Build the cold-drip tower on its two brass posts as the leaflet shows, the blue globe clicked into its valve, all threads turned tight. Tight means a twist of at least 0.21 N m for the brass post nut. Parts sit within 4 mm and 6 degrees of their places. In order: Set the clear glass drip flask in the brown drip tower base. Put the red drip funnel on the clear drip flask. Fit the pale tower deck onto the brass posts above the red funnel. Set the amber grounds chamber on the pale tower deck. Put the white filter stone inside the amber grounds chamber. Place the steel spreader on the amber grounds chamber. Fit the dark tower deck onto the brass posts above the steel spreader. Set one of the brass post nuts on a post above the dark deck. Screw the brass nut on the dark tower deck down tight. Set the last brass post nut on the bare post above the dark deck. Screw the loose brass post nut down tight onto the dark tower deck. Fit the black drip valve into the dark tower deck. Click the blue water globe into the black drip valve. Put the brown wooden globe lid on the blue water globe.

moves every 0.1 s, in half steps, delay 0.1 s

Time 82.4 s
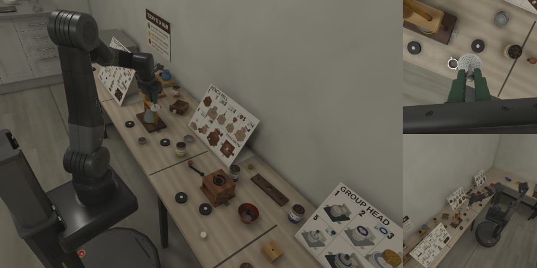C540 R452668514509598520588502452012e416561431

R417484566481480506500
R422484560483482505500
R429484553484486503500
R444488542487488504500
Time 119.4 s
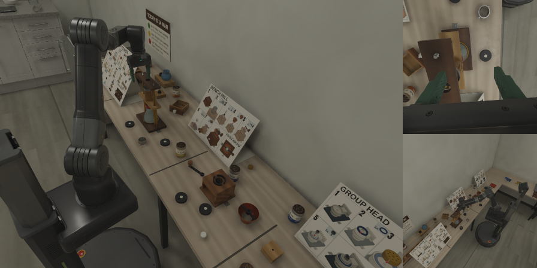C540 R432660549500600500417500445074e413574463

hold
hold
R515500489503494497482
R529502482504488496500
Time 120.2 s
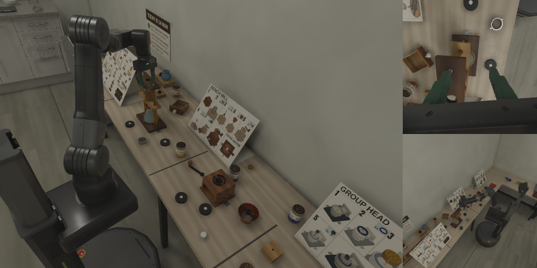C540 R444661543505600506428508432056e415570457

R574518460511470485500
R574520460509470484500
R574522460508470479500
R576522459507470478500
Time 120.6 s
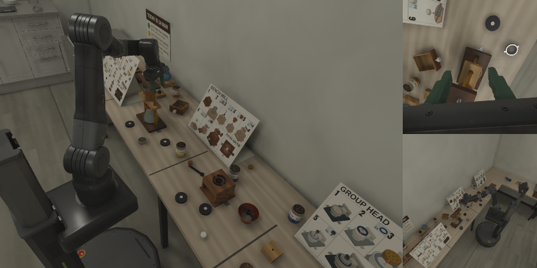C540 R458665536512598515444519419056e419567450

R576522456501470480500
R577524455497470481500
R579528453492470483500
R579528453491470484500
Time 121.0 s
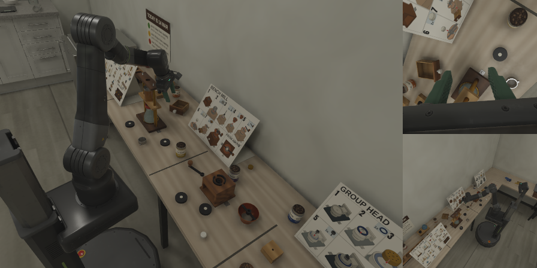C540 R476671526523595520470527408056e423566446

R578528452488470487500
R578526452486468488500
R578526452485468489500
R578526449485468489500
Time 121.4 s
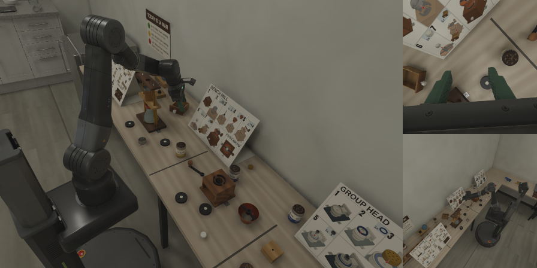C540 R491676518527595518492521403056e430567447

R578528449485468492500
R578528449486466494500
R578528449489466494500
R579526448490466495500
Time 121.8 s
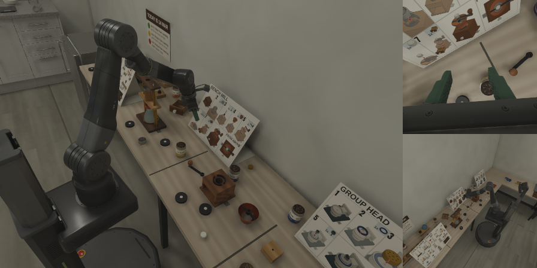C540 R510683506528595515520509402056e439570448

R579526448490466495500
R579526448492464497500
R578528446493464498500
R579528448495464497500
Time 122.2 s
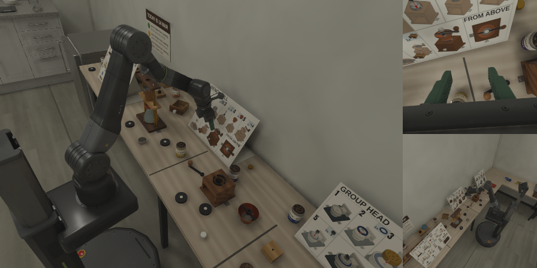C540 R527689495527595516545503411056e450574448

R581528449496464496500
R579528448499464496500
R579528448499462496500
R578530449500462494500
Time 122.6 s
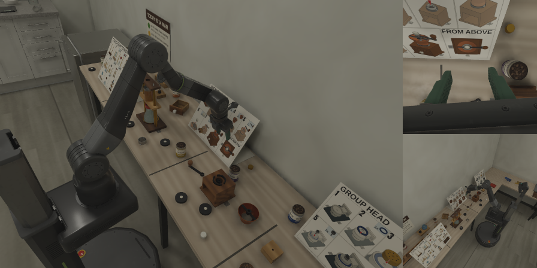C540 R545696484524595521567500425056e463580445

R576532453500464494500
R576532456503464495500
R574536460503464497500
R576544464501464499500
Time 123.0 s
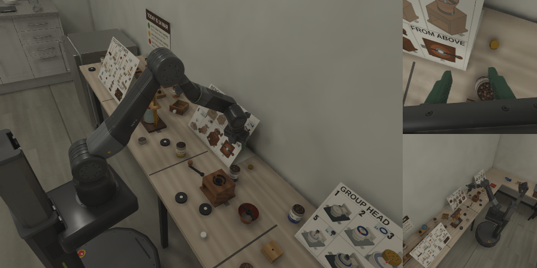C540 R562703474520594528584498446056e478588441

R572556478501468501500
R566564492500472503500
R553564509500484503500
R541558519500494500500
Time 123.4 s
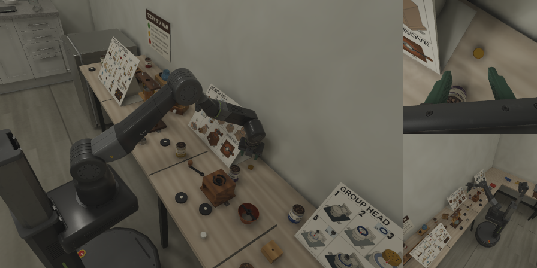C540 R577716470511594532594500466056e493604439

R529544520
R516528515
R507512507
hold
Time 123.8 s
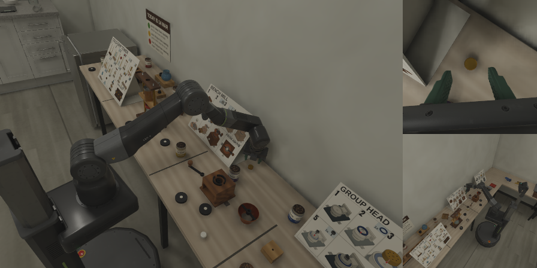C540 R583724474511594532594500467056e500616441

hold
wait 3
R496498501
R496498504
hold
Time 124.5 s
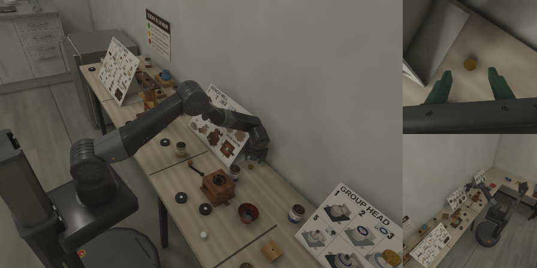C540 R583725474511594532594500467056e500617442

hold
hold
R498508504
R501522510
R502538514
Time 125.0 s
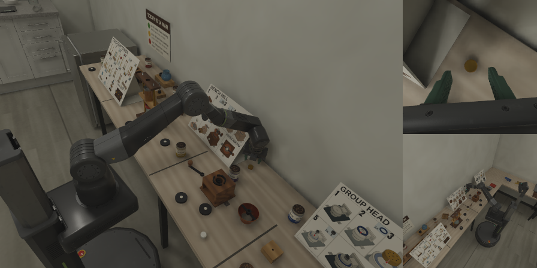C540 R583726475511594532594500467056e500617442

R503546516
R502548511
R500544506
R499536501
